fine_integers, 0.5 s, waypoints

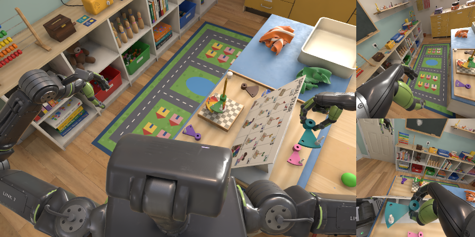R 280 -434 1096, -23 32 -92, 81 59 0, 22, tips 14 27 124, 24 64 125, 6 65 125, -10 42 56, -22 42 51. L 423 215 1148, 0 -34 -94, -100 0 -1, 63, tips 15 -8 125, 24 -86 126, 6 -86 125, -10 -40 66, -21 -39 59. Base. Camera -59 -35 1713, 54 1 -84, -7 -100 -6
28015,-43353,109563,-12609,-24710,-2584,2241,1433,2697,12396,2367,6392,12514,587,6484,12467,-968,4232,5580,-2210,4187,5064,42321,21512,114792,20310,-20433,3597,6255,1497,-814,12451,2367,-8570,12551,625,-8567,12532,-967,-4047,6643,-2138,-3881,5924,0,0,0

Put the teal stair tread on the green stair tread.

44505,-32620,108647,-10396,-25495,-2223,747,1529,3857,12099,2257,5758,12344,589,5978,12301,-983,4176,5638,-2180,4189,5054,42462,21557,114707,20309,-20430,3599,6299,1525,-748,12448,2364,-8589,12551,626,-8583,12535,-969,-4052,6668,-2121,-3880,5913,10,5,1
